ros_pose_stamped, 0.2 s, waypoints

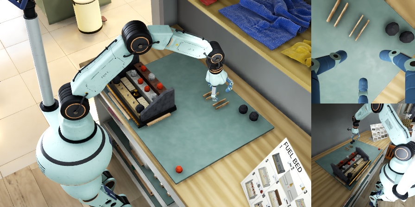R 606 -174 164, 17 -2 -99, 9 -100 3, 65, tips 0 -40 146, 35 21 147, -35 20 146. Base. Camera -273 -1142 1436, 34 61 -72, 85 -53 -5
pose: {position: {x: 0.6058, y: -0.1736, z: 0.1636}, orientation: {x: 0.995, y: 0.046, z: 0.084, w: 0.013}}
gripper: {position: 0.0652}
thumb: {thumb_x: 0.0000, thumb_y: -0.0404, thumb_z: 0.1460}
index: {index_x: 0.0354, index_y: 0.0206, index_z: 0.1465}
middle: {middle_x: -0.0349, middle_y: 0.0203, middle_z: 0.1464}
base: {forward: 0.0000, left: 0.0000, turn_left: 0.000}

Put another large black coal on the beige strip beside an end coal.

pose: {position: {x: 0.6833, y: -0.2246, z: 0.1281}, orientation: {x: 0.993, y: 0.036, z: 0.112, w: 0.004}}
gripper: {position: 0.0654}
thumb: {thumb_x: 0.0000, thumb_y: -0.0397, thumb_z: 0.1461}
index: {index_x: 0.0346, index_y: 0.0202, index_z: 0.1466}
middle: {middle_x: -0.0351, middle_y: 0.0206, middle_z: 0.1464}
base: {forward: 0.0000, left: -0.0001, turn_left: 0.001}
